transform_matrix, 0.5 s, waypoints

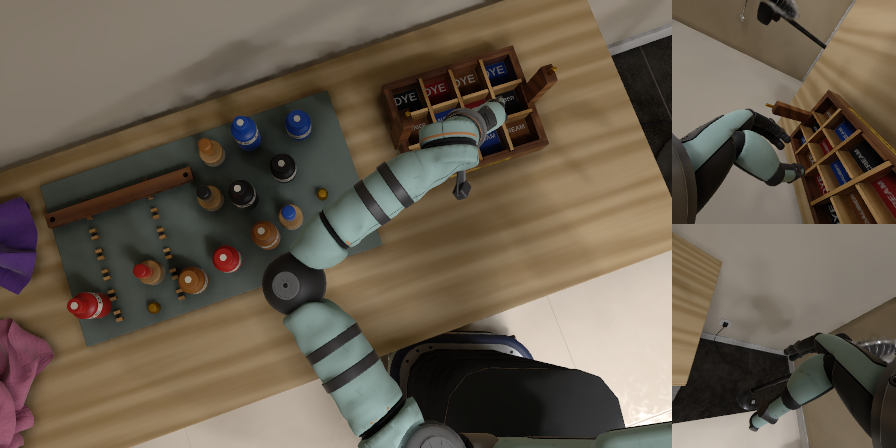R 418 -405 1052, 0 0 -100, 96 -30 0, 81, tips 13 -10 103, 18 89 104, 3 90 105. L 614 132 983, 29 10 -95, -49 87 -6, 33, tips 13 -17 104, 17 -63 105, 3 -62 105. Base. Camera 315 356 1978, 12 0 -99, 1 -100 0
right matrix: 0.296 0.955 -0.002 0.418 0.955 -0.296 0.003 -0.405 0.003 -0.003 -1.000 1.052; gripper: 0.081; thumb: 0.013 -0.010 0.103; index: 0.018 0.089 0.104; middle: 0.003 0.090 0.105
left matrix: -0.818 -0.495 0.294 0.614 -0.488 0.867 0.101 0.132 -0.305 -0.061 -0.950 0.983; gripper: 0.033; thumb: 0.013 -0.017 0.104; index: 0.017 -0.063 0.105; middle: 0.003 -0.062 0.105
base: 0.000 0.000 0.000

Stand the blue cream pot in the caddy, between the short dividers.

right matrix: 0.296 0.955 -0.002 0.419 0.955 -0.296 0.004 -0.405 0.003 -0.003 -1.000 1.052
left matrix: -0.616 -0.764 0.194 0.624 -0.762 0.640 0.103 0.227 -0.203 -0.084 -0.976 1.010; gripper: 0.047; thumb: 0.013 -0.010 0.104; index: 0.017 -0.069 0.105; middle: 0.003 -0.069 0.105
